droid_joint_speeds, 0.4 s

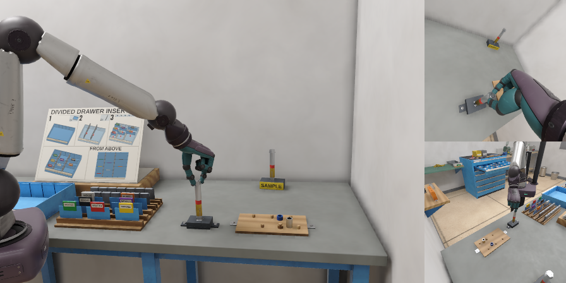R joints 13 19 14 105 16 22 -30, 571 38 140, 0 0 -100, 96 27 0, 6, tips 17 32 124, 16 59 125, 6 45 62, -10 43 56, -22 42 51. Torso joints 650. Base. Camera 247 -913 473, 36 91 -21, 93 -37 -4

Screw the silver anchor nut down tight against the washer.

[-0.13, -0.02, -0.12, 0.02, -0.09, -0.03, 0.20, 1.00, 0.000, 0.023, -0.016, 0.005, -0.024, -0.018, 0.000, 0.000, 0.000, 0.000, 0.000, 0.000, 0.000, 0.000, 0.000, 0.000, 0.000, 0.000, 0.000]
